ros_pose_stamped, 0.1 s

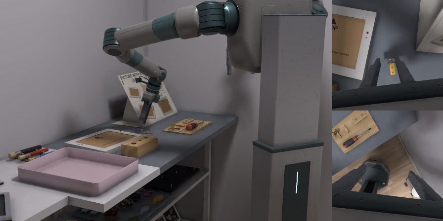R 489 -181 296, 0 0 -100, 0 -100 0, 128. L 597 316 56, 17 25 -95, 80 -60 -1, 44. Base. Camera -1403 1070 580, 89 -40 -21, -40 -91 0
right_pose: {position: {x: 0.4892, y: -0.1805, z: 0.2961}, orientation: {x: -1.000, y: 0.000, z: 0.001, w: 0.000}}
right_gripper: {position: 0.1280}
left_pose: {position: {x: 0.5967, y: 0.3163, z: 0.0562}, orientation: {x: -0.884, y: -0.442, z: -0.136, w: 0.075}}
left_gripper: {position: 0.0437}
base: {forward: 0.0000, left: 0.0000, turn_left: 0.000}

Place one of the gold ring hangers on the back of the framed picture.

right_pose: {position: {x: 0.4894, y: -0.1807, z: 0.2959}, orientation: {x: -1.000, y: 0.000, z: 0.001, w: 0.000}}
left_pose: {position: {x: 0.6007, y: 0.3196, z: 0.0615}, orientation: {x: -0.894, y: -0.447, z: -0.034, w: 0.020}}
base: {forward: 0.0001, left: -0.0001, turn_left: 0.000}
